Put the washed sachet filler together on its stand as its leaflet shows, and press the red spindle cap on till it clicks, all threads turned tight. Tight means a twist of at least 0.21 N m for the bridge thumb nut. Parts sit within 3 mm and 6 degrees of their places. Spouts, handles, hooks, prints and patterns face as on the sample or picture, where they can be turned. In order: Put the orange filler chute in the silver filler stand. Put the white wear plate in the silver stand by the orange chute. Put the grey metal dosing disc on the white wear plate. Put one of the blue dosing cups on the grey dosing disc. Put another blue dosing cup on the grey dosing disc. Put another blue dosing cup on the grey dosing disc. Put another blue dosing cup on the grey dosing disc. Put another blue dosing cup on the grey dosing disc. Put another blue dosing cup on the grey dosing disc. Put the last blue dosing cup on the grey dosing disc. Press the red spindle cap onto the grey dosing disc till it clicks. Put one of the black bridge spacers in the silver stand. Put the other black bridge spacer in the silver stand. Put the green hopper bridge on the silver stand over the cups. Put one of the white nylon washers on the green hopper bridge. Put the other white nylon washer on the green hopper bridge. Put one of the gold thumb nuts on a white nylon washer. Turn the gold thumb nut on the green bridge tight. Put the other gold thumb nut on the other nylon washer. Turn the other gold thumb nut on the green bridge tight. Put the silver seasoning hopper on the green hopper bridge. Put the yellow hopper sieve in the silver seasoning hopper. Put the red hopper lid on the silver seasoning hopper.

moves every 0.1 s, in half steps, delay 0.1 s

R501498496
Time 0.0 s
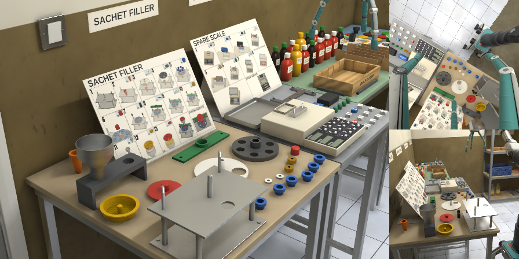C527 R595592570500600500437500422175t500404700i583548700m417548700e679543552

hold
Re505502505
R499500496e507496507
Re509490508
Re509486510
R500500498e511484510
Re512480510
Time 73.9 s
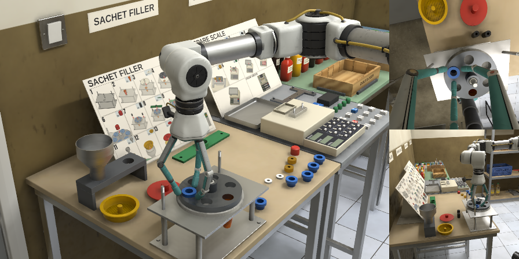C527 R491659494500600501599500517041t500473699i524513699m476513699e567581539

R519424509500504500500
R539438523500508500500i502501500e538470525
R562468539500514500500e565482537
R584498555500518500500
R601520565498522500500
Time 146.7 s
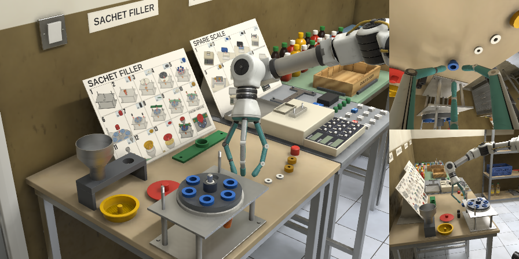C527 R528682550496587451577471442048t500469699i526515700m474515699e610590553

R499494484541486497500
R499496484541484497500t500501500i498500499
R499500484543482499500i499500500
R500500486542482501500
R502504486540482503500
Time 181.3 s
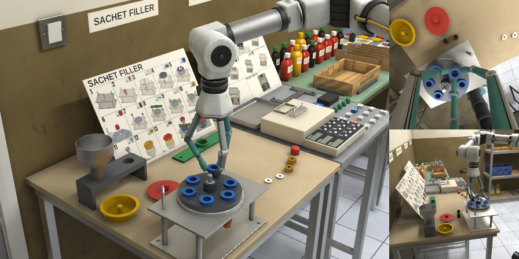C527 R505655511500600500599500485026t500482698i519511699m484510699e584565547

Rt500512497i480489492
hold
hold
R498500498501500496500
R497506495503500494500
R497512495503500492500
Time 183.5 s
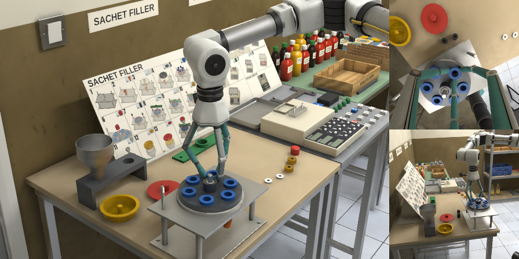C527 R505660511503600502599497485030t500480699i521512699m482510699e581566546

Rt500494500i504503500m494503500
Rt500492500i506503500m493504500
Ri503502500
hold
hold
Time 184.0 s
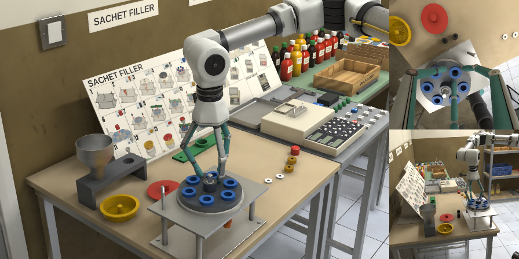C527 R505659511503600502599497485045t500471699i526515699m475514699e581566546

R502498498m499500500
R504498499
hold
R504498499
R504496499
R504496499
hold
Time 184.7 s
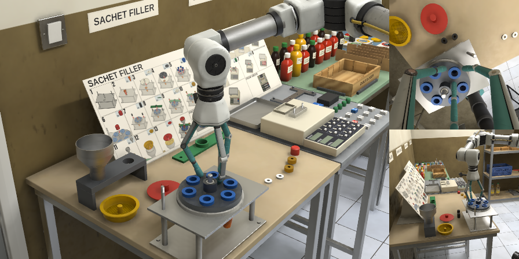C527 R505660511503600502599497484047t500471699i526515699m474515699e581566546

hold
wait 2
R502494498
R502474498
R504448501500498500500t500501500i498499500m502499500
R512428510500494500500t500502500i497498499m504498499
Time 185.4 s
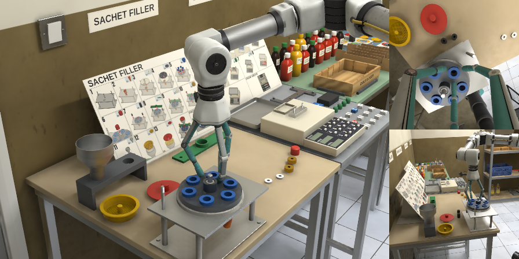C527 R505659512503600502599497485047t500471699i526515699m474515699e581566546

R526426527500488500500t500507499i491494498m510495498
R546446552500478502500t500500501i500499500m501500500e567490523
R561470573500470502500t500505499i494496499m506496499
R574492589500464500500t500498501i503502502m496502502
R579506596500460500500
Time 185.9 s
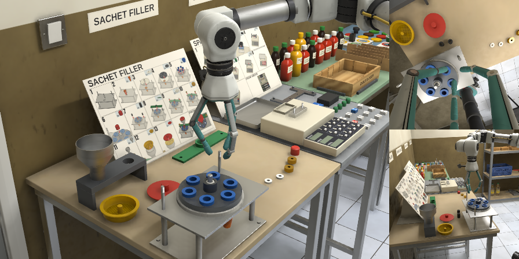C527 R511647519502600502600498496035t500475699i521512698m480512698e592563550

R581520599500458500500m495503501
R583530599500458500500
R583536599500460500500
R583538599500460500500
R581538597500460500500
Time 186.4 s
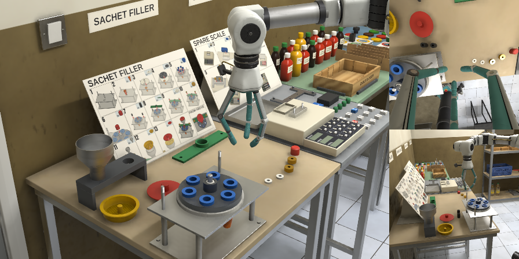C527 R530652543501600501596498528040t500473700i523513700m476514699e618572555

R581538599500458500500
R581538597500458500500
R581540599500458500500
R581538599500460500500
R583540599500460500500e561524486
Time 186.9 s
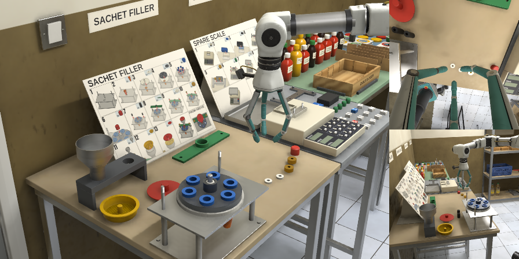C527 R545660562501600501585499553040t500473700i523513700m476514699e633577554

R581538599500458502500
R581538599500458502500
R581538597500458500500
R581540597500460500500
R573546587500464500500
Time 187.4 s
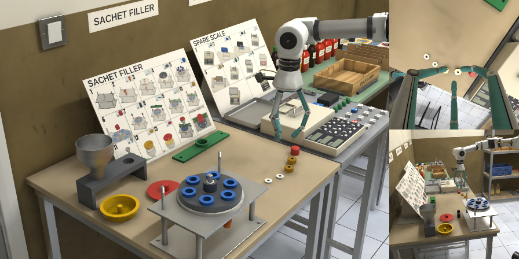C527 R562669584500600500565500576040t500473700i523513700m476514699e644581552

R561550573502468500500e502508498
R541558547502478500500
R522556524
R509540506
R504520499
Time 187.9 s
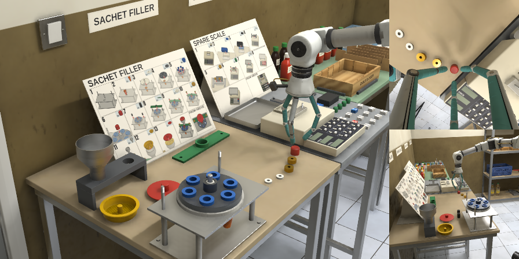C527 R573681598500600500548500588041t500473700i523513700m476514699e646582551

hold
hold
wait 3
R501496494
hold
hold
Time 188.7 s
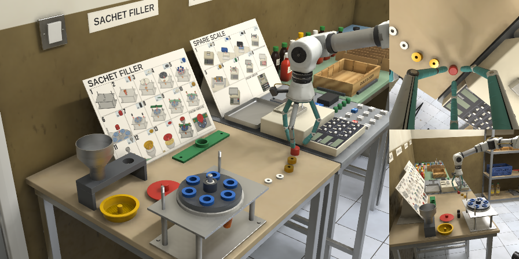C527 R574684598500600500548500588041t500473700i523513700m476514699e645582551

R501496494
hold
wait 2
R503508496
R503520496t500503500i497498500m502499500
R503530494t500505500i495497500m504498500
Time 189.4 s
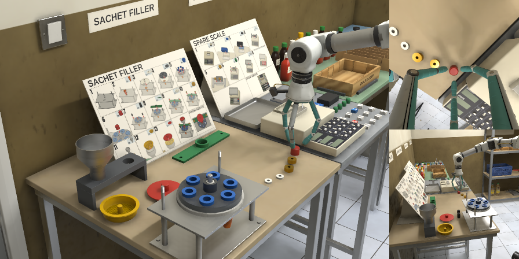C527 R573684598500600500548500588041t500473700i523513700m476514699e645582551

R503530494t500505500i495497500m504498500
R503520496t500505500i495497500m504498500
R503508496t500505500i495497500m504497500
Rt500505500i495497500m504497500
Rt500501500i499499500m504497500
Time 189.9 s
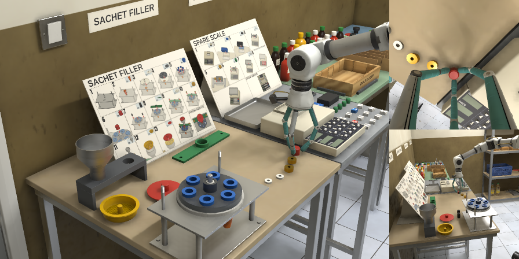C527 R574690598500600500548500588026t500481700i516509700m482511699e643581552

Rt500504498i494497497m505497498
Rt500511496i486492494m512493495
Rt500517494i479488491m519489492
Rt500517495i479487492m521488492
R503482494t500516495
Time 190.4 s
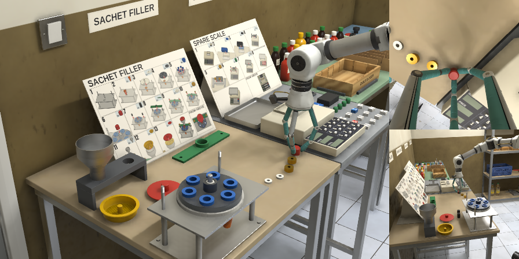C527 R574690598500600500548500588021t500483699i513508699m484509699e643581552

R503458496i481487492
R499428492i481486491
R496404487
R483404469
R464420445
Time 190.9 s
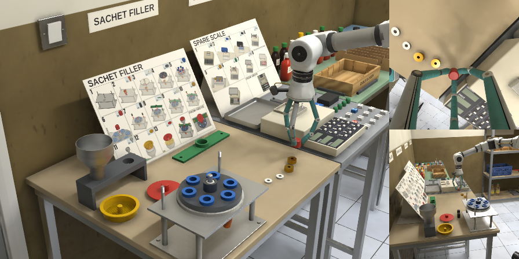C527 R573681597500600500548500588021t500483699i513508699m484509699e647581551

R445440418
R431452401
R425458392
R423458388
R423460388
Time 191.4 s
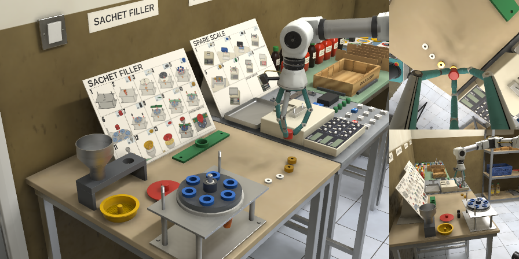C527 R562667582500600501548500588021t500483699i513508699m484509699e645580552

R423460388
R425460388
R425460388
R423460388
R423460388
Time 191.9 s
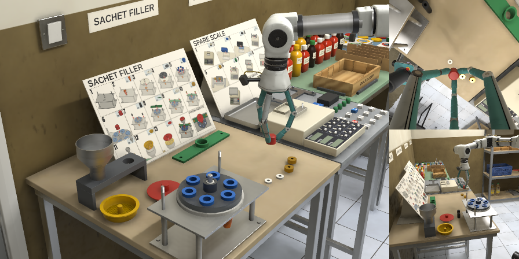C527 R545659558500600501548499588021t500483699i513508699m484509699e634576554

R423460390
R425460390
R425460388
R425460388
R423460388
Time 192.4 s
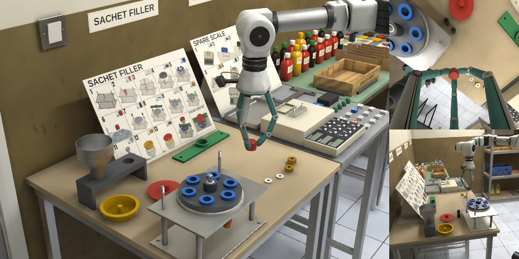C527 R529651535500600500548500588021t500483699i513508699m484509699e615572555

R423460390e396456479
R425460388e395450472
R425458390
R430466395i481485491m519487492
R440480409
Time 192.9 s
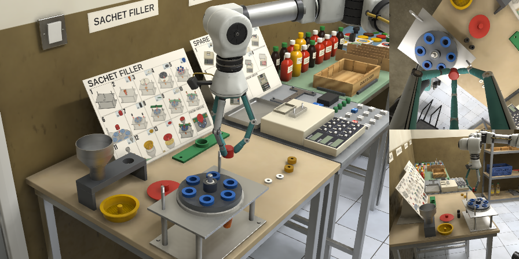C527 R512643512500600500548500588021t500483699i513508699m484509699e591564550

R456502434
R475526457
R489534480
R497526491498500502500
hold
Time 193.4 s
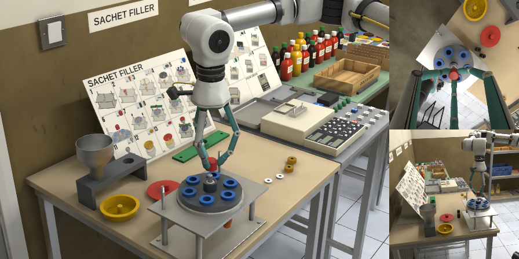C527 R503645499500600500548500588021t500483699i513508699m484509699e578563544

hold
hold
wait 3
R502498500
hold
hold
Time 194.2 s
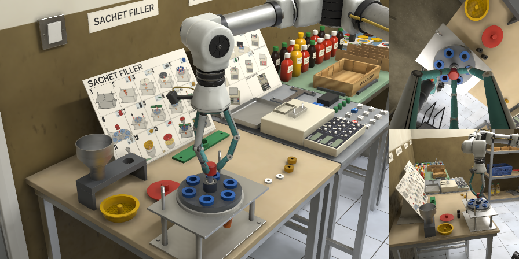C527 R503646499500600499548501588021t500483699i513508699m484509699e578564544

hold
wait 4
R501500496504500499500
R501506494506500499500
R501512494
R501516496
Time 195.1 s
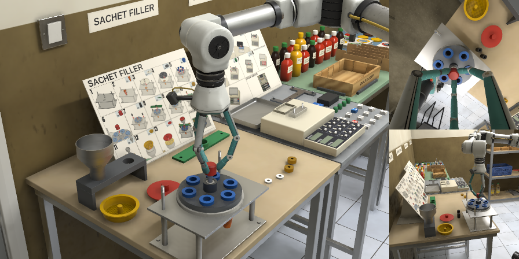C527 R502647499500600501548499588021t500483699i513508699m484509699e577564544

R502516498
R502518498
R503518496
R503518496
R503518496e500502500
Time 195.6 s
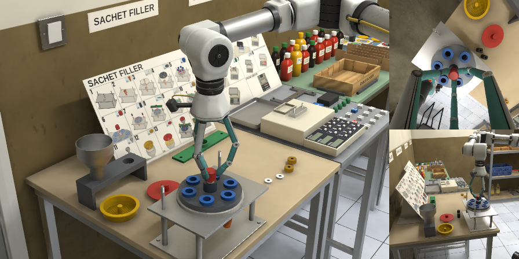C527 R502651499500600502548498588021t500483699i513508699m484509699e577565544

R502518498
R502522498
R502526498
R502526498i482484491m518486492
Ri479488492m519488493
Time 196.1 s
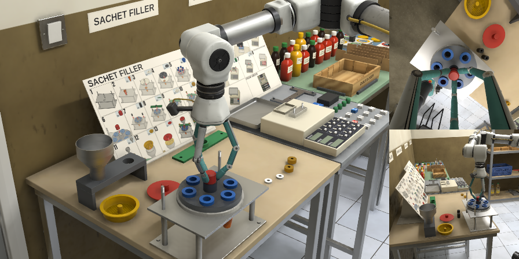C527 R502653499499600502548499588020t500484698i513508699m485510698e576565544

hold
hold
R502516498
R502508498
R502502498
R504496499
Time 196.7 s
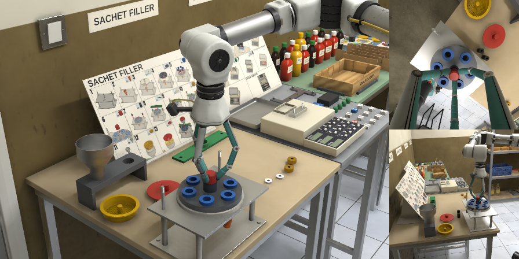C527 R502653499500600502548499588020t500484698i513509698m485510698e576565543

R504494499
R504492499
hold
hold
hold
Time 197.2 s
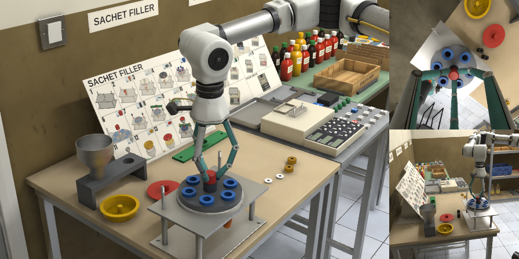C527 R502652499500600502548498588021t500483699i513508699m485510699e576565544

Rt500508498i490494497m510494497
Rt500501500i499500500m500501500
Rt500499500i501500500m499500500
Rt500499500i501501500m499501500
Rt500498499i501501499m499501499
Rt500498499i502501499m498501499
Rt500494500i506503500m495502500
Rm496501501
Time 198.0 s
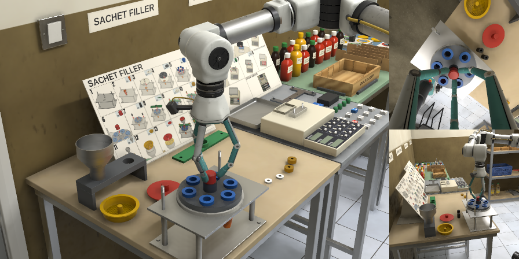C527 R503652499500600502548498588028t500479699i516510699m482511698e577565544

Rt500497501
Ri502501500
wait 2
R501486496
R500464498
R500448510500498500500t500501500i499499500m501500500
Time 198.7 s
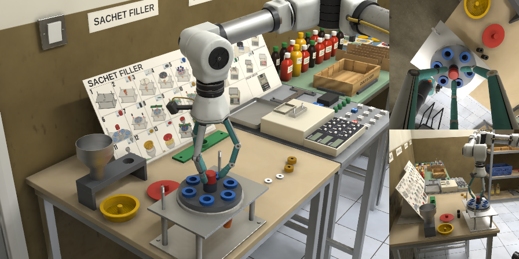C527 R503652499500600502548498588038t500475700i522513699m478512699e577565544

R499446530498496500500t500506498i494496498m507496498
R494466560496492499500t500502500i499499500m502499500
R488490593494488499500t500503499i497498499m503498499
R485508617492484499500t500508498i490494497m510495497
R484518631492484501500t500501500i499499500m502499500e530516515
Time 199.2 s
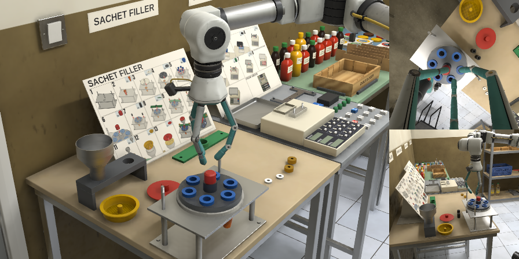C527 R501644508500600500545500590030t500478699i519511699m482510699e581563545

R485524627492484501500t500505499i494497499m506496499e522520512
R485530615494486501500t500495502i506504503m493504503e509518506
R489550589496488499500i505503502
R492582561498492500500
R496600534500494500500m498501500
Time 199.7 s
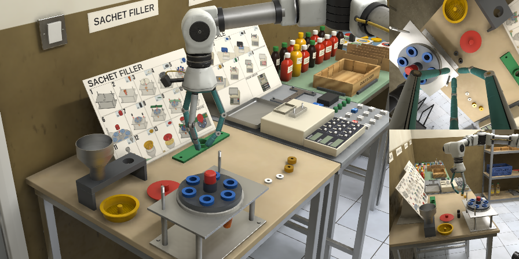C527 R498650533501600494534505594027t500479699i517510699m483510699e585567548

R500602514
R502590500
R503580494
R503572492
R503566492
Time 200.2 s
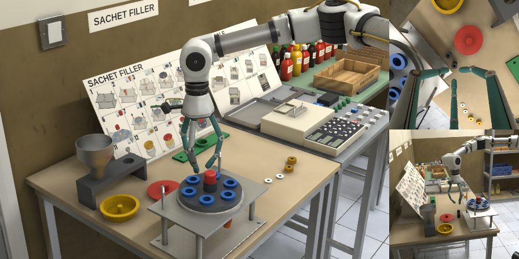C527 R497670538502600494532505595030t500478699i519511700m481511699e582575547

R503550492
R503528494
R501510496
hold
hold
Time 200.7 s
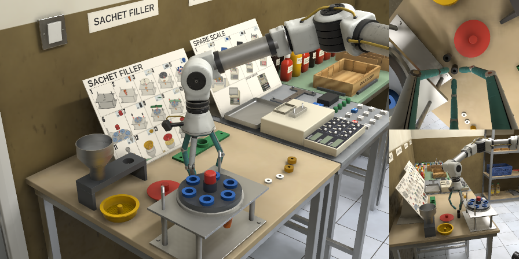C527 R497681537502600494532505595030t500478699i519511700m481511699e580579546

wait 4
R502510498
R502526498t500503500i498499500m502499500
R505538497t500505500i496497500m504498500e491514494
R503538496t500505500i496497500m504498500
R503524496t500505500i496497500m504498500
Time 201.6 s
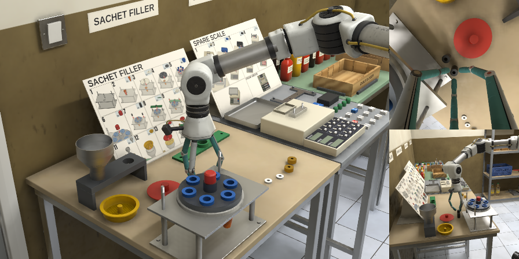C527 R497685537502600494532505595026t500481699i517510700m483510699e580581546

Rt500505500i496498500m504497500
Rt500505500i495498500m504497500
Rt500503498i495497498m504497498
Rt500508497i489494496m510494496
Rt500512495i484491493m516491493
hold
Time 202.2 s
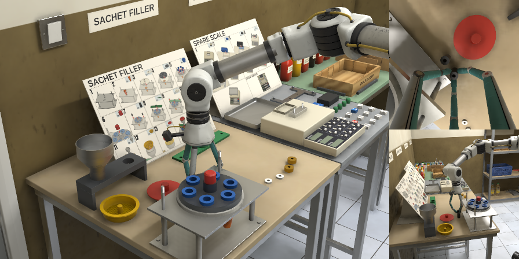C527 R497688537502600494532505595017t500486699i513507699m487507699e579581545

Ri485491494m515492494
R502486498
R502464500
R500440502
R500422502
